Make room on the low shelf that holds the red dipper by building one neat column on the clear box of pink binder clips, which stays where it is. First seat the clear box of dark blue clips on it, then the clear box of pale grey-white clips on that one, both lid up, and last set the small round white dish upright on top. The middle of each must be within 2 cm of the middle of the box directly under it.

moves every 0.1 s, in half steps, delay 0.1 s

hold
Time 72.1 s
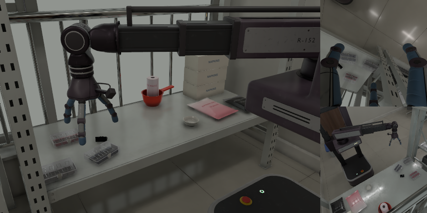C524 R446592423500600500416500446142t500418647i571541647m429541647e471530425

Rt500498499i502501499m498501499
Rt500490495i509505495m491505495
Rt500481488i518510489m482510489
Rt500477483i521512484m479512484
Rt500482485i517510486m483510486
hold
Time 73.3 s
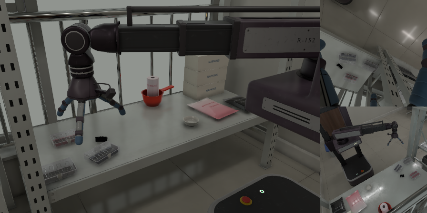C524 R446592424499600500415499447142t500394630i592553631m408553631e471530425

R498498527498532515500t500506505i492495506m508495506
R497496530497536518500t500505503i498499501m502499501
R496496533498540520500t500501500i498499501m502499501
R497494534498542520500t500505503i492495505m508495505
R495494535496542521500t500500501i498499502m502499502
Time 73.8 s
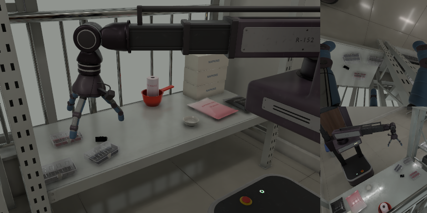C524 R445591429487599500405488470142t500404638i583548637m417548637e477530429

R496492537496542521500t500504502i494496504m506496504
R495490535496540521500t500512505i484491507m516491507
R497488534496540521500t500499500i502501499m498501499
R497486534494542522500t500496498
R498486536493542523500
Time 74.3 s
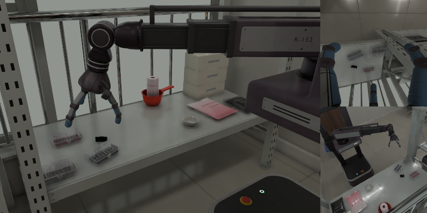C524 R444589437473596504404473500142t500410641i575543643m425543643e485530434

R498486536493542523500
R498484536493540523500
R500484535493540523500
R500482535493540523500
R501480537493540523500
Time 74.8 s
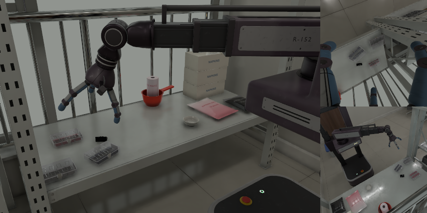C524 R443586445459591509414458530142t500406639i582547639m418547639e493530438

R499478538494538525500
R498478536492538526500
R500476535492538526500
R500476535492538526500
R501474537490538527500
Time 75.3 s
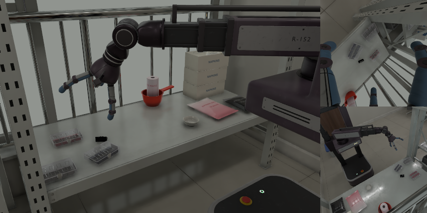C524 R443581453447583518436447555142t500406639i582547639m418547639e500530440

R501474537490538527500
R501472537490536527500
R501470537490536527500
R501468537490536529500
R501468537490536529500
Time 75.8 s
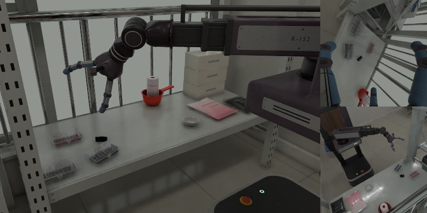C524 R443575461438573528464442573142t500406639i582547639m418547639e505530442

R504466537490536529500
R504466537490534529500
R504464537491534531500
R504462537491534531500
R504462537490532534500
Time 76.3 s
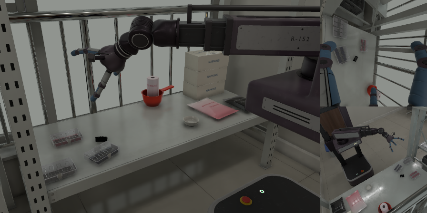C524 R443568469432561540498443582142t500406639i582547639m418547639e510530443

R504462537490532534500
R503464536491528531500
R502466531493526527500
R501472525495520524500
R502478520497516518500
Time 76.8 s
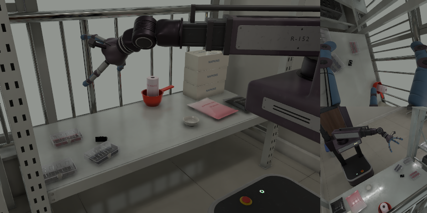C524 R444560477429548551527452583142t500406639i582547639m418547639e512530443

R502486511497510511500
R501492506
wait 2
R500500500
hold
R500502500
R500508500e501508502
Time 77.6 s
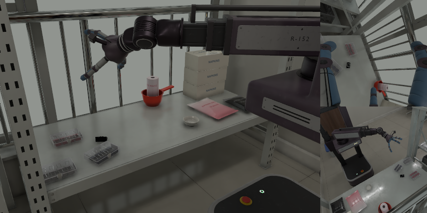C524 R444558479429544555535455582142t500406639i582547639m418547639e512530443

R500516500e501516502
R500526500e501528502
R500536500e501538502
R500546500e501546502
R500556500e501552502
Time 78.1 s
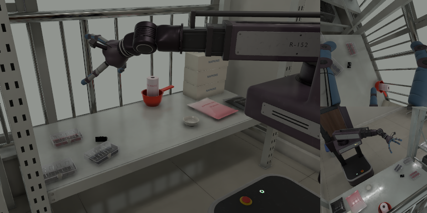C524 R444562479429545555535455582142t500406639i582547639m418547639e512534443

R500564500e499556503
R500568500e498556504
R500568500e499556503
R500566500e499556503
R500562500e501556502
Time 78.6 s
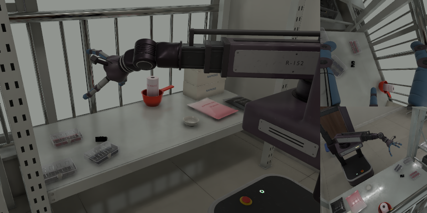C524 R444575479430546554535456583142t500406639i582547639m418547639e512546443

R500560500e501556502
R500562500e501556502
R500564500e501556502
R500564500e501556502
R500564500e501556502
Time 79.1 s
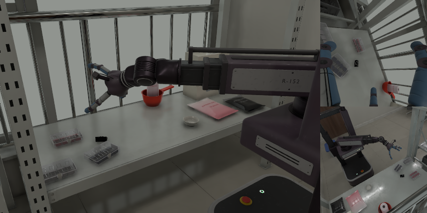C524 R444588479430546554535456583142t500406639i582547639m418547639e512558443

R500560500e501556502
R500560500e501556502
R500560500e501556502
R500562500e501556502
R500560500e501556502
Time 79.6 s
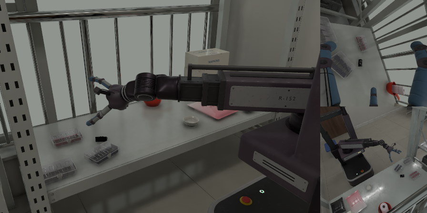C524 R444600479430546554535456583142t500406639i582547639m418547639e512571443

R500564500e501556502
R500562500e501556502
R500564500e501556502
R500560500e501556502
R500562500e501556502
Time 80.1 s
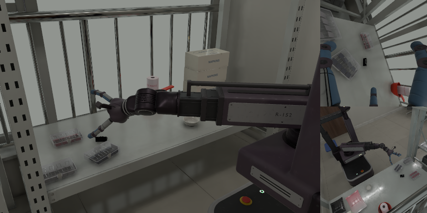C524 R444613479430546554535456583142t500406639i582547639m418547639e512583443

R500562500e501556502
R500562500e501556502
R500560500e501556502
R500560500e501556502
R500556500e503556501
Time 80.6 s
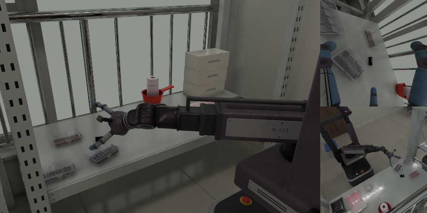C524 R444625479430546554535456583142t500406639i582547639m418547639e512596443

R500550500e504556500
R500540500e504546500
R500530500e503534501
Re503520501
R500508500
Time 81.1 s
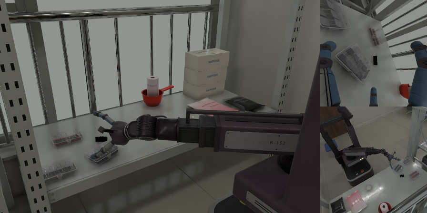C524 R444634479429545555535455582142t500406639i582547639m418547639e512607443

hold
hold
R487508510498498497500
R473518521494498494500
R460530531490498487500
R457538533488498484500
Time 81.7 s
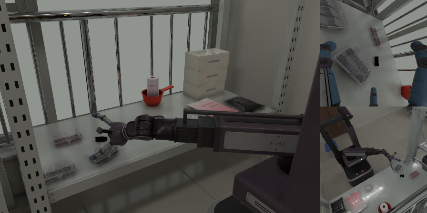C524 R441637481430547553534456583142t500406639i582547639m418547639e510607445

R464538529487500482500
R471536522487500482500
R480530514489500486500
R487524510491500489500
R494514506493500492500
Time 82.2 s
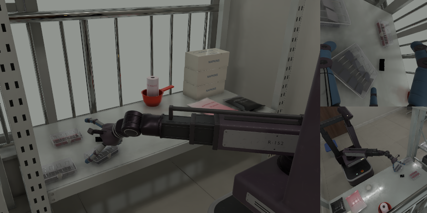C524 R434644486436560548528460587142t500406639i582547639m418547639e499608452

hold
hold
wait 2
Rt500504503i494497504m506497504
Rt500510507i490494507m510494507
Rt500511507i489494507m511494507
